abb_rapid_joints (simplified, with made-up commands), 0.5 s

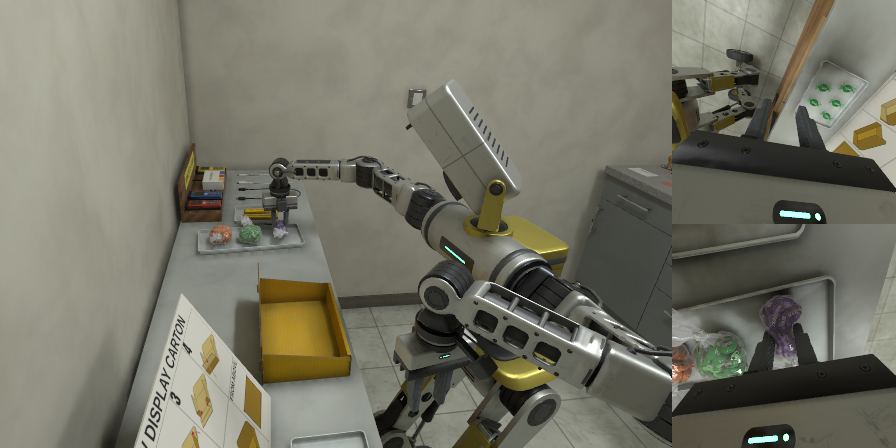R joints 102 90 -106 63 -88 86 -112, 318 -669 36, 0 0 -100, -100 10 0, 27. L joints 129 67 -107 124 -67 98 -34, 330 260 182, -1 0 -100, 100 -2 -1, 36. Torso joints 360. Base. Camera 680 689 733, -35 -83 -44, -93 36 5
T_ROB_R: MoveAbsJ [102.1,89.8,-106.3,62.7,-88.2,86.1,-111.5], v10, fine, tool0;
T_ROB_R: g_MoveTo 26.7;
T_ROB_L: MoveAbsJ [128.6,66.5,-106.6,123.7,-66.5,97.9,-34.3], v10, fine, tool0;
T_ROB_L: g_MoveTo 35.8;
Set_torso [360.1];
Set_base [0.0,0.0,0.0];

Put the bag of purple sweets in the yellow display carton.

T_ROB_R: g_MoveTo 19.4;
Set_base [-0.2,0.0,0.0];
